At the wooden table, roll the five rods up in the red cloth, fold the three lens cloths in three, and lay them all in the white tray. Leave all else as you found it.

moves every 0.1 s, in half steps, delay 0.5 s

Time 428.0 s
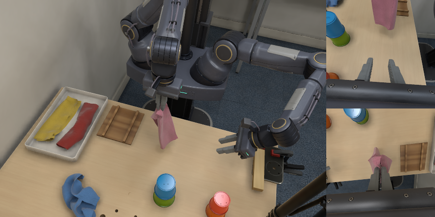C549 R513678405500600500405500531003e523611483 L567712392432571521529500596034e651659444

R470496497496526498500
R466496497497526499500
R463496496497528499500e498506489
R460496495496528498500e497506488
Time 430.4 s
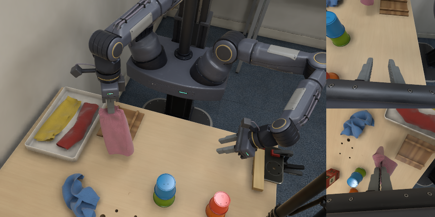C549 R472675397499599487484513598003e514614471 L567712392432571521529500596034e651659444

R478498499497524499500
R481498499497520499500
R487498501497516499500
R491498501497512499500
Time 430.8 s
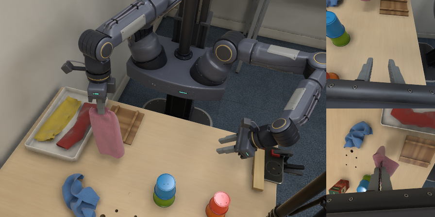C549 R466675396498599485503515599003e512615469 L567712392432571521529500596034e651659444

R492500502497508499500
R495500503500504500500
R497498502500502500500
hold
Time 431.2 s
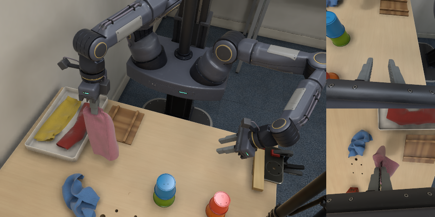C549 R462675396495599484520516597003e511616467 L567712392432571521529500596034e651659444

hold
hold
hold
hold
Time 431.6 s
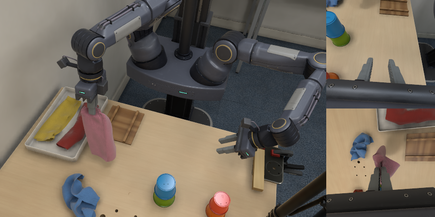C549 R460675395495599484525517595003e511616467 L567712392432571521529500596034e651659444

hold
R499500503500498500500
R500500500501490502500e502506496
R502500496499482503500
R504502491500476504500
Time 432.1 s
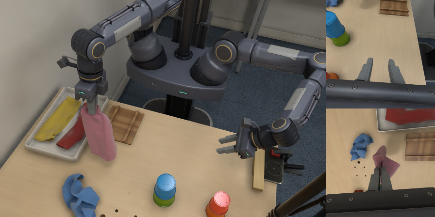C549 R460675395495598483525517595003e511616467 L567712392432571521529500596034e651659444

R506504487499476505500
R509506481499476505500
R513508474500476504500
R512510470500476504500
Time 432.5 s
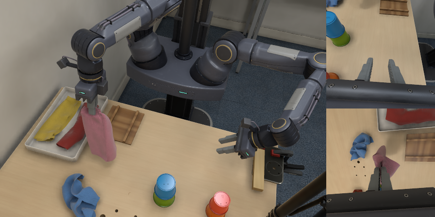C549 R461675395495599484520517596003e512616467 L567712392432571521529500596034e651659444

R516512468499476503500
R517514467498476504500
R517518467499476505500
R520522470499476505500
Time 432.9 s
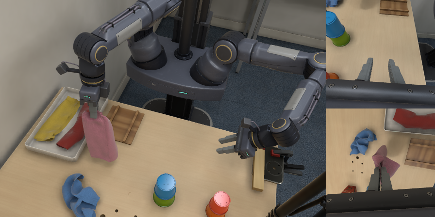C549 R463676391494598482502518598003e511617465 L567712392432571521529500596034e651659444

R520524474500476504500
R519530482499478503500e508520486
R519532489499484503500
R522534499
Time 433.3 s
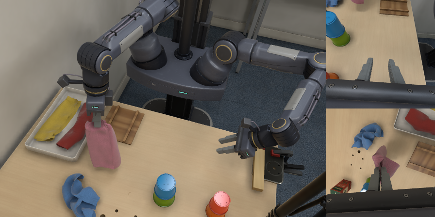C549 R466679384494598481484518597003e509620462 L567712392432571521529500596034e651659444

R525532506
R524532514
R526530517
R524528521
